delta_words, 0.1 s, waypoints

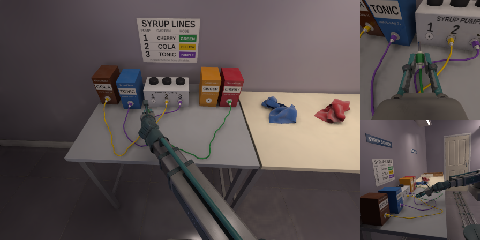R -178 615 693, -19 35 92, 98 -2 21, 19. Base. Head 2 44. Camera 1523, 0 70 72, 100 0 0

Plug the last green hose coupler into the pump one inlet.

R right 5 down 25 away 50 tipnear 17 cw 10 tipright 1 close 19 B500499500 E504500
